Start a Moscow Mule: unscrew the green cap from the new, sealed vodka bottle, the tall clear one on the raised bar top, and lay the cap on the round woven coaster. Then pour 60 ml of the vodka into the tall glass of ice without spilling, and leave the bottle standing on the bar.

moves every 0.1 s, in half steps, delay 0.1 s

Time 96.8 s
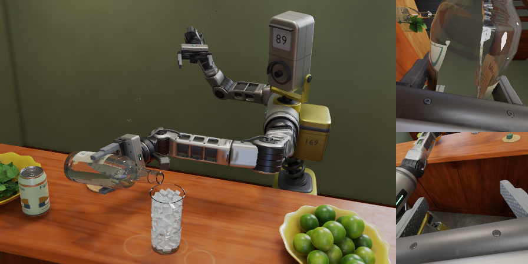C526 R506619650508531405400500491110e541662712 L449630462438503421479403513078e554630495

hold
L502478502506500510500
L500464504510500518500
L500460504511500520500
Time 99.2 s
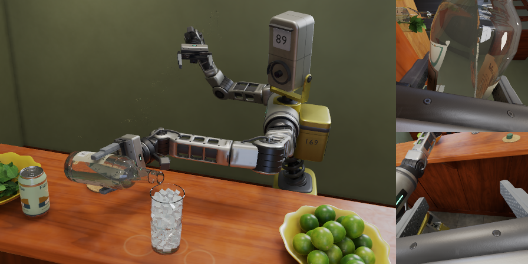C526 R506619650508531405400500491110e541662712 L449630462438502421479403513078e555630494

L500494504498500496500
L496492506496500492500
L494490508490500484500
L496490512485500478500
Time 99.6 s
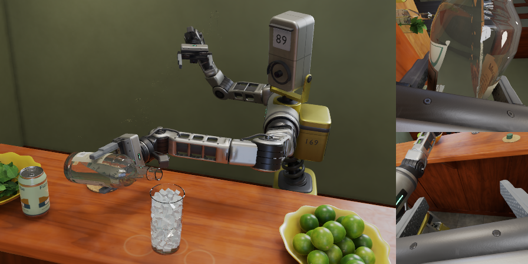C526 R506619650508531405400500491110e541662712 L448630462439503421474405516078e554628495

L502492516483500474500
L509494520481500472500
L517494522479502471500
L523496521479502471500
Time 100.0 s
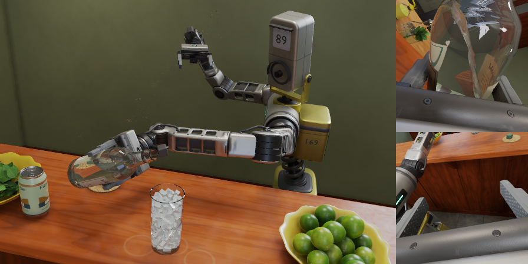C526 R506619650508531405400500491110e541662712 L449630465439505421455415529078e553624497

L529496521481502472500
L529496521481500472500
L529494521479500473500
L527494521479502471500
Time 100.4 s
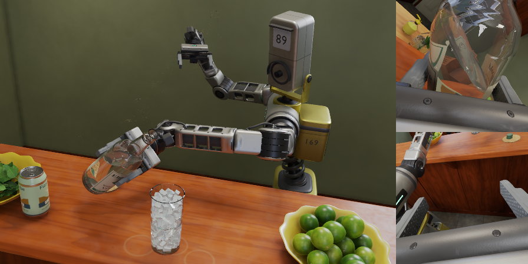C526 R506619650508531405400500491110e541662712 L454630470440507420438433541078e557621497

L527494521479502471500
L527494521479500471500
L527494521479500473500
L527494521481502472500
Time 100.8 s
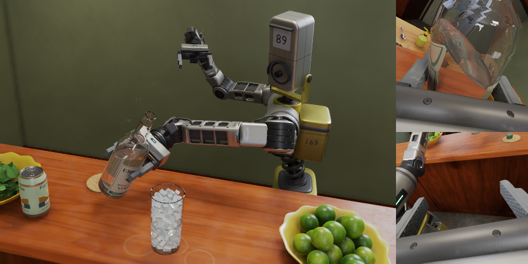C526 R506619650508531405400500491110e541662712 L460630474441508420426457551078e561616498

L529494521481502470500
L529492521479500471500
L527496521479500473500
L525502519483500474500
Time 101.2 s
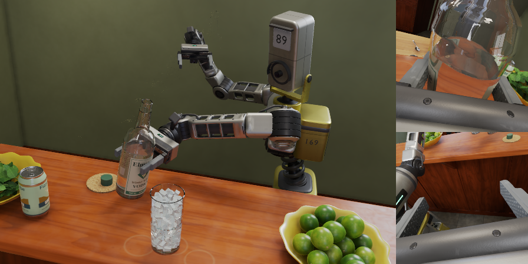C526 R506619650508531405400500491110e541662712 L465630478441509419419483557078e565609501

L520510513487500478500
L514518510490502486500
L508528506494502492500
L504528504
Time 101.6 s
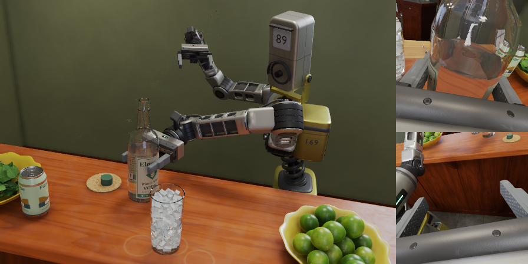C526 R506619650508531405400500491110e541662712 L469634481442509419419499558078e566606504

L502520502
L502510502
hold
hold
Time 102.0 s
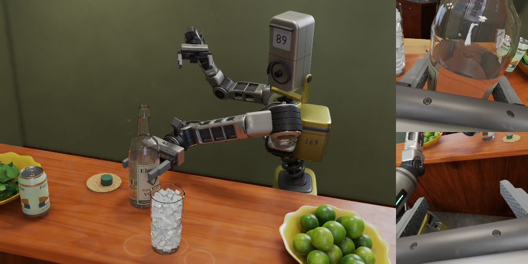C526 R506619650508531405400500491110e541662712 L469638481442509419419500558078e565607503

hold
L500500502
hold
hold
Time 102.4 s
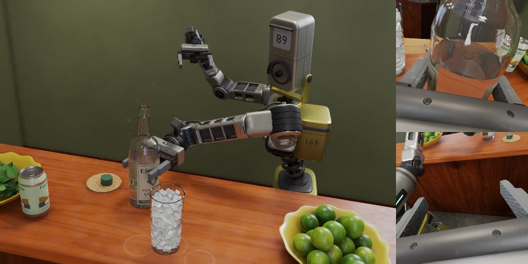C526 R506619650508531405400500491110e541662712 L469638481442509419419500558078e565607503

hold
hold
hold
hold
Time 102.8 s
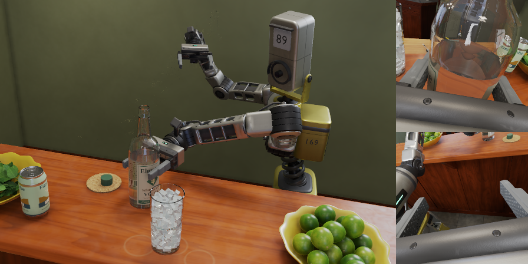C526 R506619650508531405400500491110e541662712 L469638481442509419419500558078e565607503

hold
hold
hold
hold
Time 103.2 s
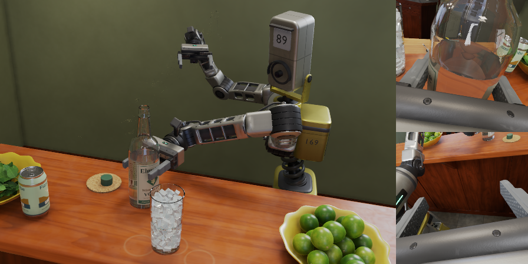C526 R506619650508531405400500491110e541662712 L469638481442509419419500558078e565607503

hold
hold
hold
hold
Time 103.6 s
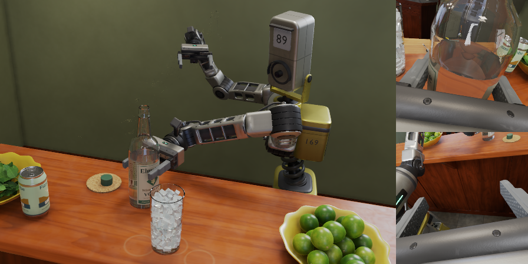C526 R506619650508531405400500491110e541662712 L469638481442509419419500558078e565607503

hold
hold
hold
hold
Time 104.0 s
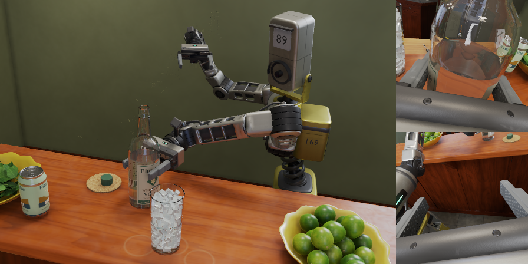C526 R506619650508531405400500491110e541662712 L469638481442509419419500558078e565607503

hold
hold
hold
hold
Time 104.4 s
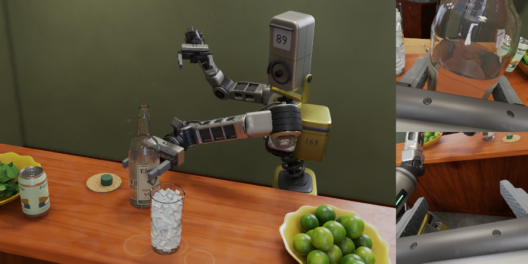C526 R506619650508531405400500491110e541662712 L469638481442509419419500558078e565607503

hold
hold
hold
hold
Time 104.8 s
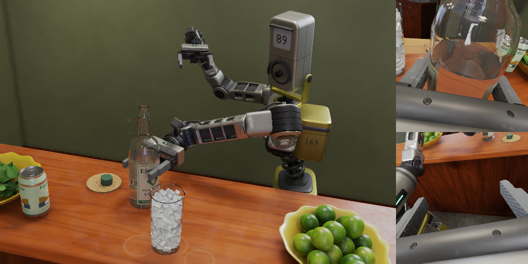C526 R506619650508531405400500491110e541662712 L469638481442509419419500558078e565607503

hold
hold
hold
hold
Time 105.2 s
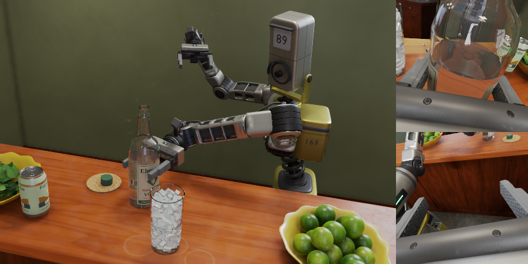C526 R506619650508531405400500491110e541662712 L469638481442509419419500558078e565607503

hold
hold
hold
hold
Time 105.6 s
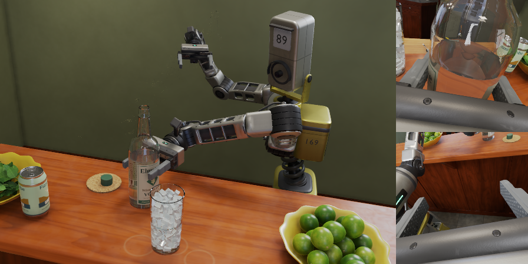C526 R506619650508531405400500491110e541662712 L469638481442509419419500558078e565607503

hold
hold
hold
hold
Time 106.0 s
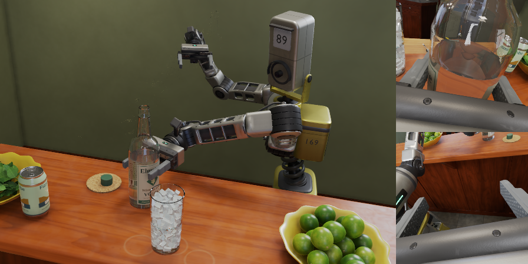C526 R506619650508531405400500491110e541662712 L469638481442509419419500558078e565607503

hold
hold
hold
hold
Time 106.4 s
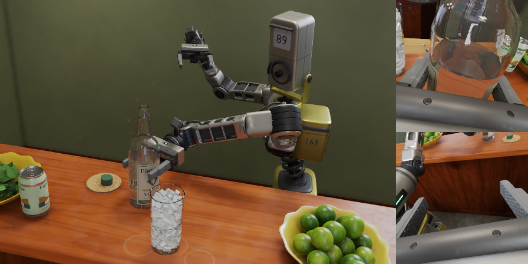C526 R506619650508531405400500491110e541662712 L469638481442509419419500558078e565607503

hold
hold
hold
hold
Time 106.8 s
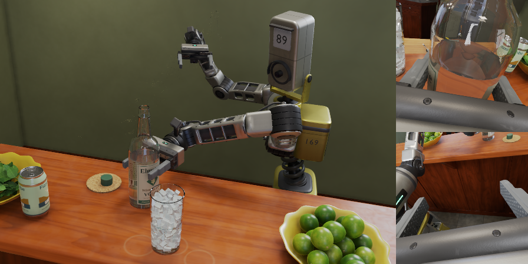C526 R506619650508531405400500491110e541662712 L469638481442509419419500558078e565607503

hold
hold
hold
hold
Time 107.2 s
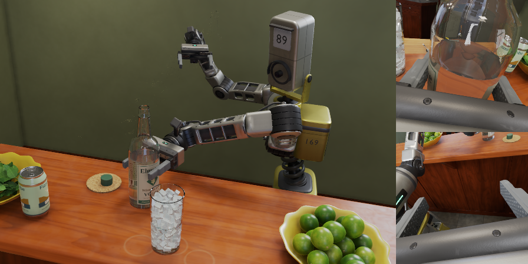C526 R506619650508531405400500491110e541662712 L469638481442509419419500558078e565607503

hold
L500500502500500500532
hold
hold
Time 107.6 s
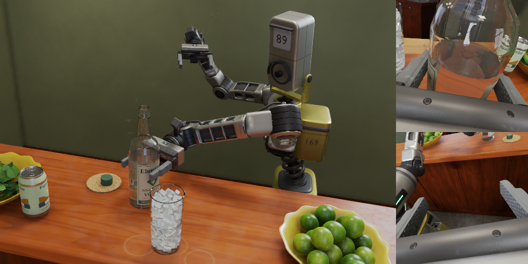C526 R506619650508531405400500491110e541662712 L469638481442509419419499558103e565607503

hold
L502498500
L508498510
L517496524
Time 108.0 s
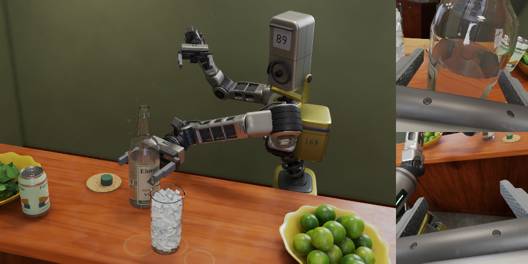C526 R506619650508531405400500491110e541662712 L470638482442509419419500558110e565607503

L531492543
L544490561
L550482571502498498500
L550474573506498494500e520482511
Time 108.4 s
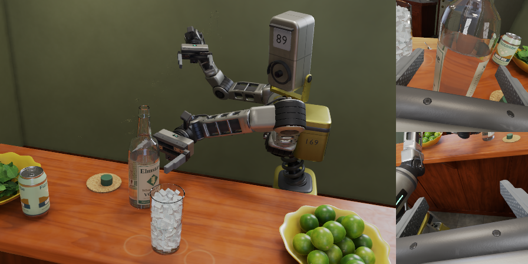C526 R507619650508531405400500491110e541662712 L477636492442510419419500558110e568604505

L542464567510500492500e522496499
L533456555514500490500e522496501
L523460539514500490500e518490506
L515468526512500494500e514488508
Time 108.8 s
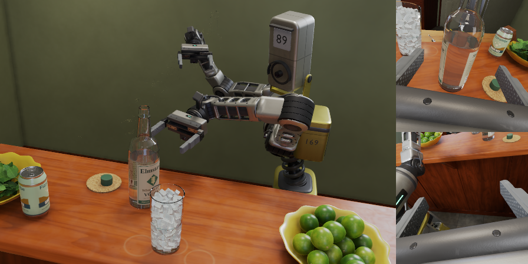C526 R507619650508531405400500491110e541662712 L486628505443519420419500558110e572602506

L506484512508500496500
hold
hold
hold
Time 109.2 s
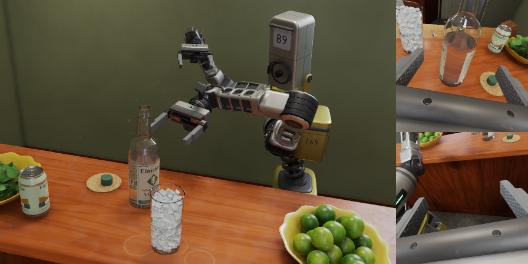C526 R506619650508531405400500491110e541662712 L487625507444525421419500558110e574600507

L500500500
hold
hold
hold
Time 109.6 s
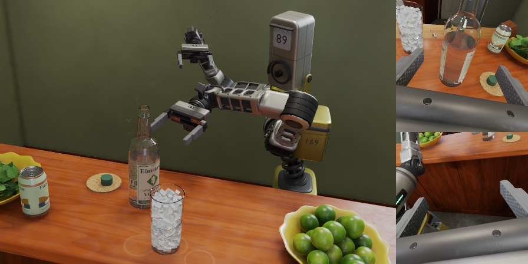C526 R506619650508531405400500491110e541662712 L487625507444525421419500558110e574600507

hold
hold
hold
hold
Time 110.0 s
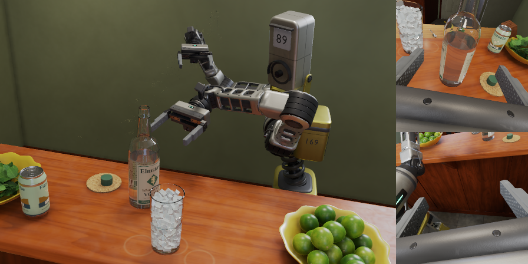C526 R506619650508531405400500491110e541662712 L487625507444524421419500558110e574600507

hold
hold
hold
hold
